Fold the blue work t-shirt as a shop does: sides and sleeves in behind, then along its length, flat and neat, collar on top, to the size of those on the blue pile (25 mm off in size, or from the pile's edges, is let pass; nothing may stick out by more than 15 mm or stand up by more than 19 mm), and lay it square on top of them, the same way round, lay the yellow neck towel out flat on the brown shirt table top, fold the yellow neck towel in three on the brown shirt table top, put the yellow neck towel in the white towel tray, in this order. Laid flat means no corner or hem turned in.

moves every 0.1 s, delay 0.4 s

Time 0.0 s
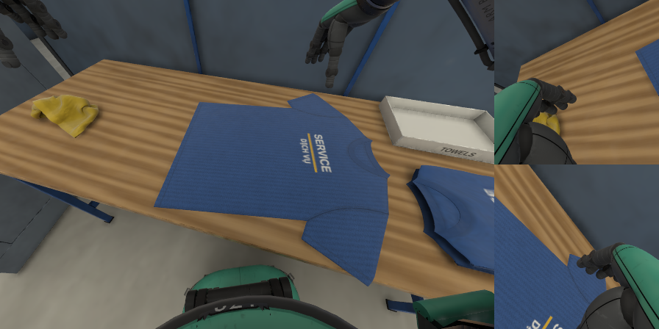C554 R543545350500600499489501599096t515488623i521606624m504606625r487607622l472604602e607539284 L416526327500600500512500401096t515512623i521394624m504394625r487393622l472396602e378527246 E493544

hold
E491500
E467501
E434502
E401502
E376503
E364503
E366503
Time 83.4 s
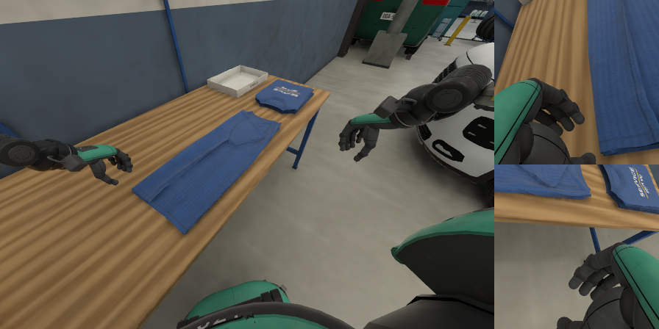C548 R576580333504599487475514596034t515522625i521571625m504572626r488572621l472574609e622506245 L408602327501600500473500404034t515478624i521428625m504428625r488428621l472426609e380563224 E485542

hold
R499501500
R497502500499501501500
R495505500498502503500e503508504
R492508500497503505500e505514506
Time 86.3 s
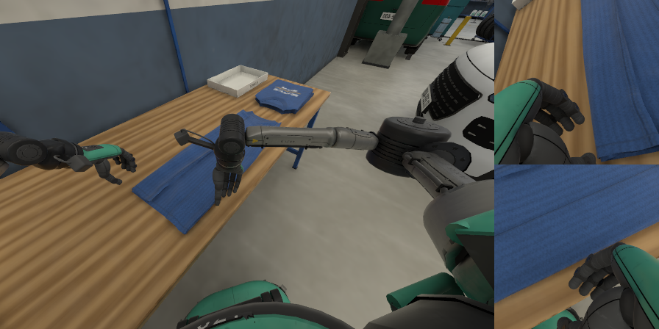C548 R479606309488587452502549587034t515522625i521571625m504572626r488572621l472574609e571551311 L409602328500600500472500404034t515478624i521428625m504428625r488428621l472426609e381563224 E485542

R479497485514502496500e458485499
R482496487514501497500e463486497
R484496488513501498500e466488495
R487497490512501499500e471489494
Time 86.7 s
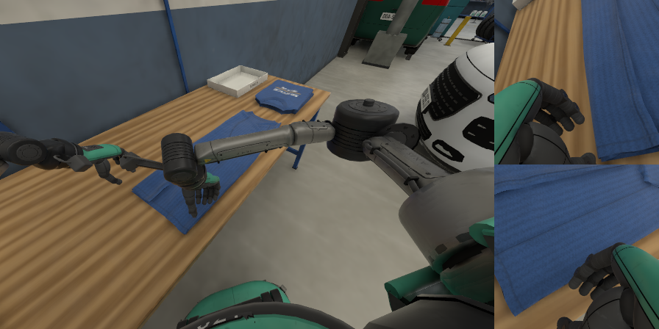C548 R467605301497595469509531595034t515522625i521571625m504572626r488572621l472574609e549545314 L409602328500600500472500404034t515478624i521428625m504428625r488428621l472426609e381563224 E485542

R489496492511500499500e476490494
R492497494509500499500e481492495
R494498495506500500500e486494496
R496498497504500500500
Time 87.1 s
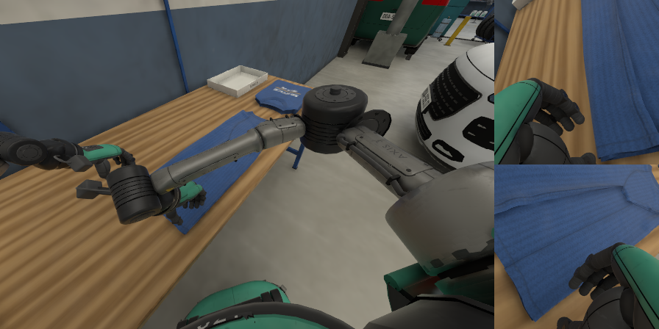C548 R460604297500599489511511599034t515522625i521571625m504572626r488572621l472574609e535540312 L409602328500600500472500404034t515478624i521428625m504428625r488428621l472426609e381563224 E485542

R498498499503500500500
hold
hold
R500503500t500497500i500503500m500503500r500503500l500503500 L500503500t500503500i500497500m500497500r500497500l500497500
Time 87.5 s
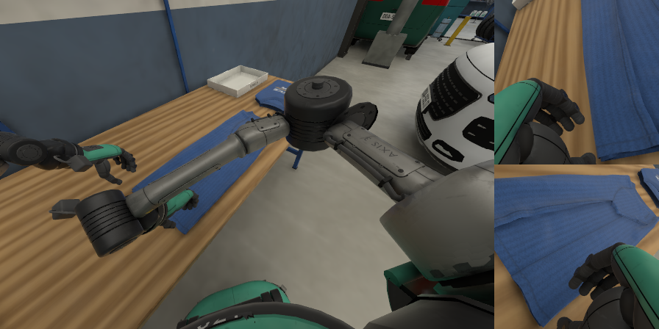C548 R457603296500600499511501599034t515522625i521571625m504572626r488572621l472574609e528537310 L409602328501600500472500404034t515478624i521428625m504428625r488428621l472426609e381563224 E485542

R500507500 L501507499
R499511501 L501511499i500498500
R499514502500501500500 L501513499500501501500
R499516502 L501515499
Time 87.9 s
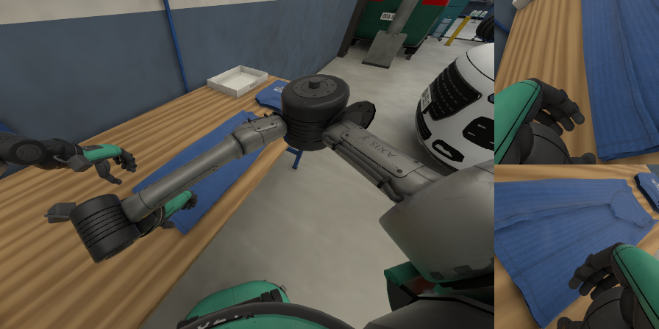C548 R457603296500600500511500599035t515522625i521572625m504572626r488573621l472574609e527537310 L409603328500600500472500404035t515478624i521428625m504428625r488428621l472426609e381563224 E485542

R499518502500501500500 L502517499500501500500
R499519502e500517498 L502519498
R499519502500501501500e503523498 L502518498500501500500
R499519502e502521497 L502518498500501500500
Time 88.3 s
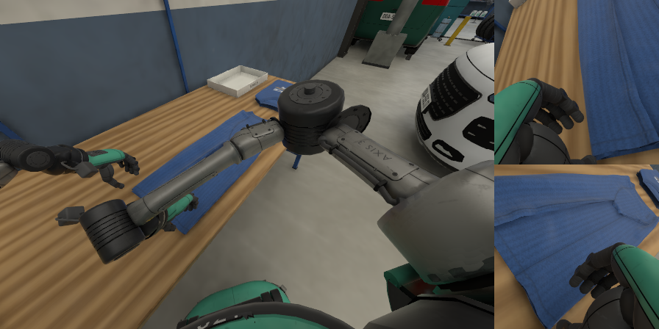C548 R457609296500600500512500599040t515520625i521574625m504575626r488575621l472576609e527539309 L409608328500600500471500404040t515481624i521426625m504425625r488425621l472423609e381565223 E485542

R499518502500501500500e501518497 L502518499
R499517502e500516497 L501517499500501500500
R499516501500501500500e501516496 L501515499
R499512502e501512497 L501511499
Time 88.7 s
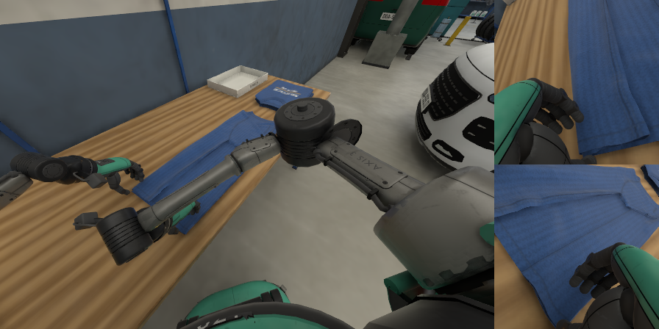C548 R456618297500600500513500599040t515520625i521574625m504575626r488575621l472576609e527547308 L410616327500600500470500405040t515481624i521426625m504425625r488425621l472423609e382567223 E485542

R500507501 L501507499
R500505500 L501504499
Rm501501501
R500504500 Lm500500501
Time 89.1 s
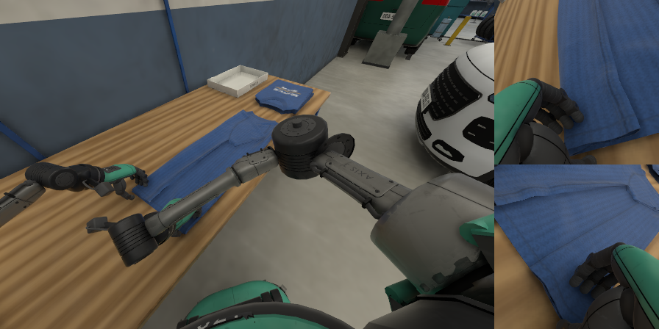C548 R456624298500600500514500599040t515519625i521574625m503574625r488575621l472576609e527554307 L410623327500600500469500405040t515481624i521426625m504426625r488425621l472423609e383569222 E485542

hold
Rt500504500i500499501m500498501r500498500l500497500 L500503499500501500500t500497500i500502500m500502500r500503500l500503500
R500504499503500499500t500506500i500496501m500496501r500496500l500495500e498505497 L500504499503501499500t500495500i500504500m500505500r500505500l500505500
R500505499506500499500r500496500l500495500e495508495 L500504499505500497500l500505500
R500504499t500505500i500494500m500495500r500496500l500495500e499509496 L500503499503500498500t500496500i500504500m500504500r500505500l500505500
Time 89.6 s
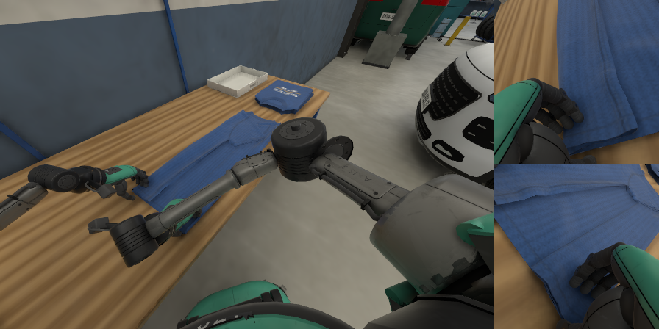C548 R455624298500600501515499599039t515519625i521573625m504574625r488575621l472576609e527554307 L410623327500600501469501405040t515481624i521426625m504426625r488425621l472423609e383569222 E485542

R501504501t500505500i500493500m500495500r500496500l500495500e504510498 L500503500t500497500i501504500m500505500r500505500l500505500
R501505503t500505500i500493500m500494500r500496500l500495500e505509499 L501503502t500497500i500504500r500505500l500505500
R501505504499500500500t500506500i500493500m500495500r500496500l500495500e505508500 L501503503t500496500i500504500m500505500r500505500l500505500
R501505504t500507499i500492499m500495500r500496500l500495500e504506500 L500503503t500496500i500504500m500505500r500505500l500505500
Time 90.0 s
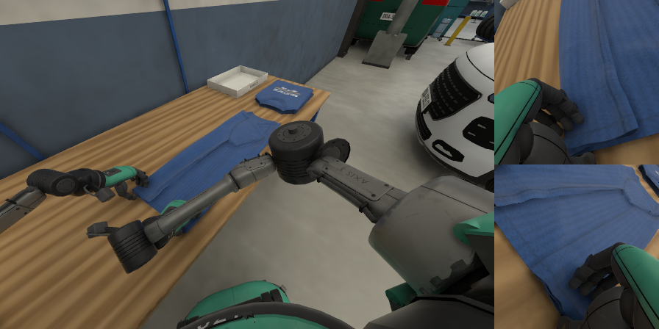C548 R455624298501600507514493599032t515524625i521570626m504571626r488571621l472572609e525556306 L410623327502600507469507405032t515476624i521429625m504429625r488430621l472428609e383569220 E485542

R501505503t500507499i500492499m500495500r500496500l500495500e503502500 L500503502498500500500t500496500i500504500m500504500r500505500l500505500
R501505503498500500500t500506499i500493499m500495500r500496500l500495500e501498501 L500503502t500496500i500504500m500504500r500505500l500505500
R501504502t500505500i500499500m500496501r500496500l500495500e500495502 L501503502t500495500i500504500m500504500r500505500l500505500
R501505502t500504500m500496500r500496500l501495500e499494502 L501503502499500501500t500495500i500504500m500504500r500505500l500505500
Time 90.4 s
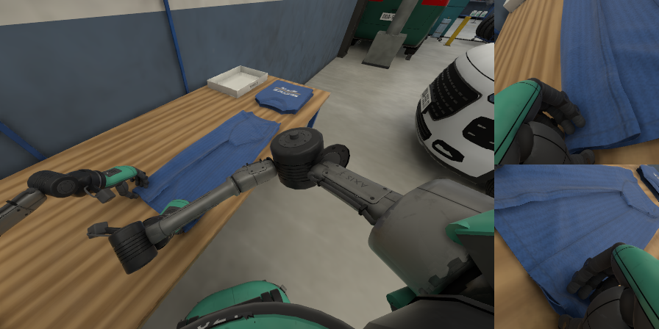C548 R455624299500600506515494599022t515527625i521563626m504565625r488567621l472565609e527559306 L411623328502600507468507405024t515473624i521434625m504434625r488436621l472434609e383569221 E485542

R501505502t500504500m500496500r500496500l501495500e499494502 L500503502498500501500t500495500i500504500m500504500r500505500l500505500
R501505502t500506500m500495500r500496500l500495500e500496501 L500503502t500495500i500504501m500504501r500505500l500505500
R501505502498500500500r500496500l500495500 L500504503t500494500i500504501m500504501r500505500l500505500
R501505503t499507499m500501500r500496500l500495500 L500504503t500494500i500505500m500504500r500505500l501505500
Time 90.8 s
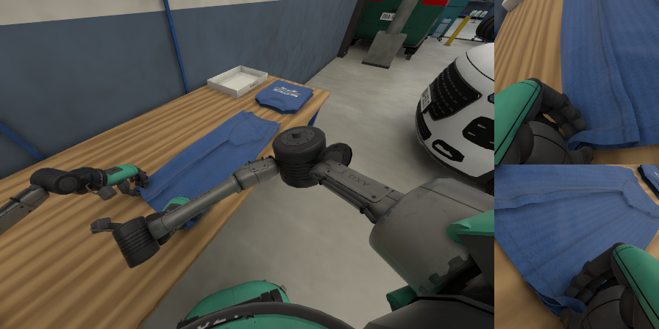C548 R456624301500600506515494599011t515533625i521558625m504559625r488562621l472559609e527556306 L411623329502600506468506405015t515469624i521439625m504439625r488442622l472441609e384570222 E485542

R501505503t499505499i500501500m501500500r500495500 L501504502498500500500t501493500i500507500m500505500r500505500l501505500
Rt501519493i500493497m501496498r500495500l500501500 Lt501492499i500506499m500505500r500504500
Rt503533484i499485494m501491497 Lt501493499i500507499m500505500
Rt505541475i499480490m500489495r500498500 Lt501495498i500503499m500506499
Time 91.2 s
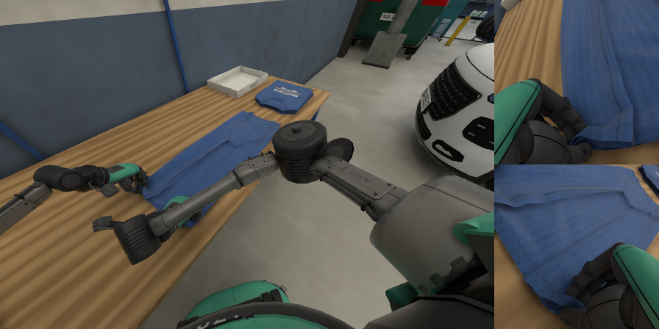C548 R456625302500600505514495599006t516535625i521557625m504556625r488557621l472553609e528555307 L411623331501600505468505405006t514465625i521444626m504444625r487448622l472447609e384571224 E485542

Rt505540476i499480491 Lt502485496i500507498m500503499
Lt504468487i499515493m501507496
Lt507455477i498523489m501510494
Lt507452472i496525487m501512493
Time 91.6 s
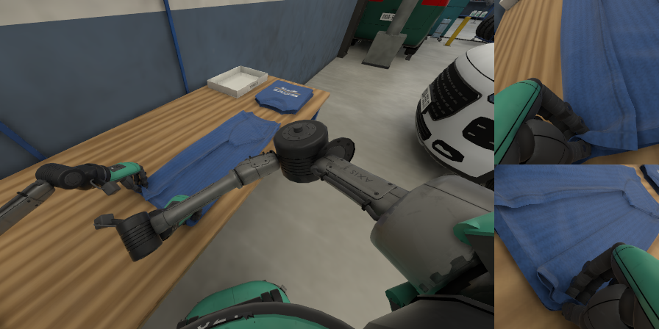C548 R456625302500600504514496599000t516540624i520556624m504555624r488552622l472553609e528555307 L412623331501600504468504405002t514465626i521447626m504447626r487452622l473451609e385571225 E485542

hold
L499505500
hold
hold
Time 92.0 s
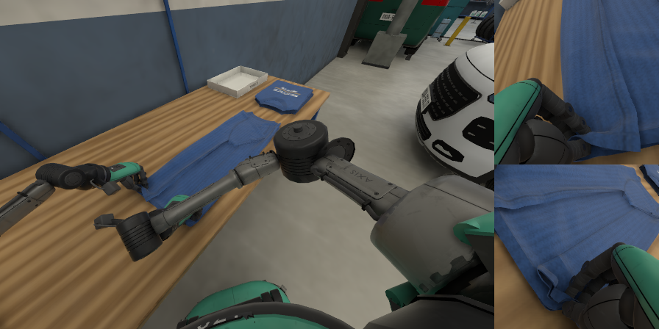C548 R456625302500600505514496599000t517540624i522556624m503554624r488552622l472553609e528555307 L412623331501600504468504405000t514463626i522448626m503448625r487452622l473451609e385571225 E485542

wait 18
R501501501498500500500 L500501501
R501497502 L500497502498500501500
R502492504498500500500 L501492504498500501500
R503486504498500500500 L503487505498500501500
R505483505498500500500 L504483506
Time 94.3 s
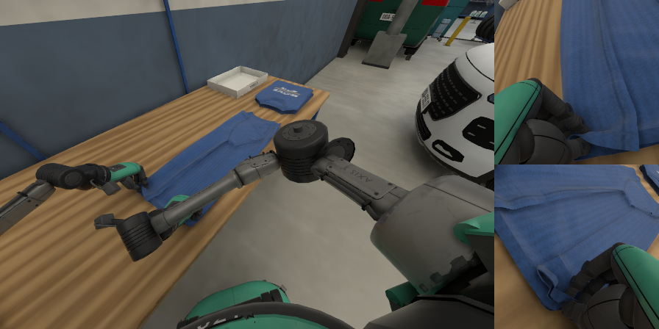C548 R456625302500600504514496599000t517540624i522556624m503554624r488552622l472553609e528555307 L412623331501600504468504405000t514462625i522448626m501448625r487452622l473451609e385571225 E485542

R505483506498500500500 L505482506499500500500t507454473
R505483507 L505483508499500500500
R506483508 L506484509
R507484509 L506484510
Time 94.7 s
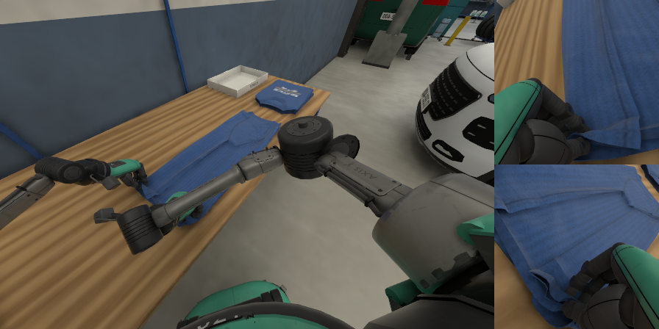C548 R457620303500600501514499599000t517540624i522556625m503554624r488552622l472553609e531552309 L413619332500600501468501405000t514462625i522447626m501448625r487453622l473451609e385570228 E485542

R508485510 L507484510
R508485511 L507485511
R509486512 L508486512
R509487511 L508487512
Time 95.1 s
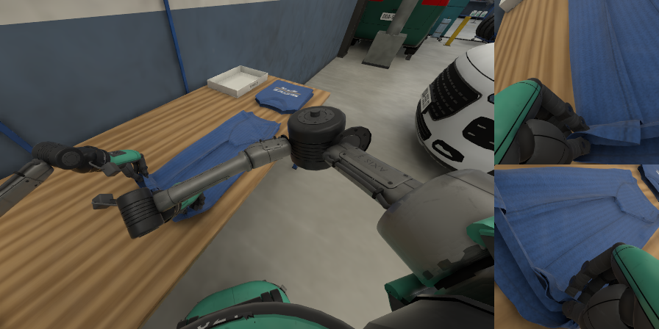C548 R460613307500600500514500599000t517540624i522556625m503554624r488552622l472553609e535548311 L415612336500600500468500405000t514462625i522447626m501448625r487453622l473451609e386570232 E485542

R508489511 L508489511
R506492509 L506492509
R505495506 L505494507
R503497503
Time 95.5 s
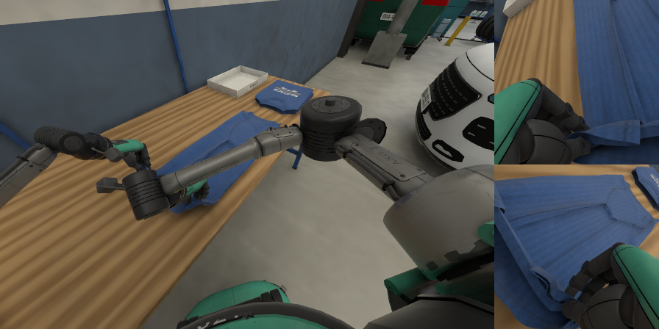C548 R463607312500600500514500599000t517540624i522556625m503554624r488552622l472553609e540544313 L418606341500600500468500405000t514462625i522447626m501448625r487453622l473451609e388569238 E485542

hold
hold
hold
hold
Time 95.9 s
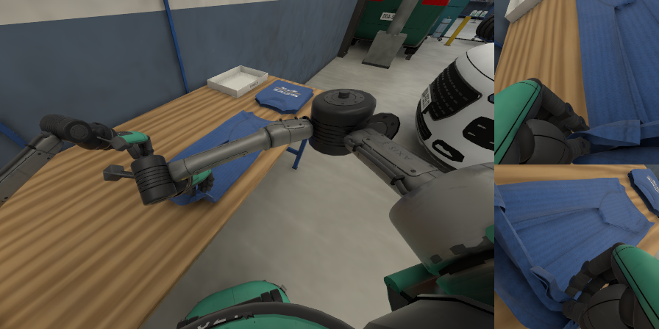C548 R466604315500600500515500599000t517540624i522556625m503554624r488552622l472553609e543542313 L420602344500600500468500405000t514462625i522447626m501448625r487453622l473451609e390569242 E485542

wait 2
R498502497 L499502498
R496505495 L497505495
R494508492 L495508491
R493511490 L493511489
R492514488 L492513488
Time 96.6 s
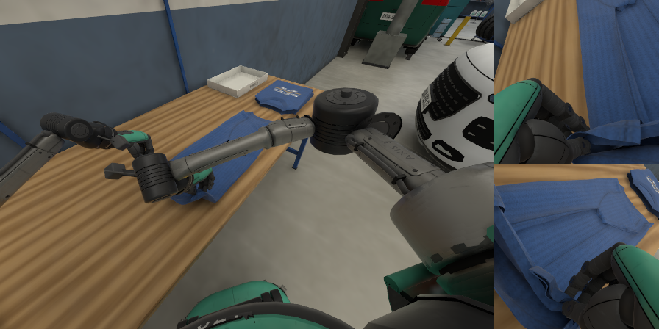C548 R465604315500600500515500599000t517540624i522556625m503554624r488552622l472553609e543543313 L420603344500600500468500405000t514462625i522447626m501448625r487453622l473451609e389569241 E485542

R491515488e488513495 L492515487
R491516488 L492516487
R491516488 L492516487
R492517488501500500500 L492517488
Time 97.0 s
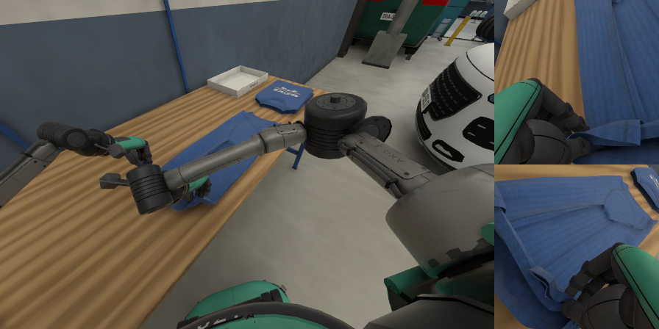C548 R462609311500600500515500599000t517540624i522556625m503554624r488552622l472553609e539545312 L417607340500600500468500405000t514462625i522447626m501448625r487453622l473451609e388570237 E485542

R493517489502500500500 L493517489502500500500
R494516490503500500500 L494516490503500499500
R494514491504500500500 L494514491504500499500
R496512493504500500500 L496511493503500499500
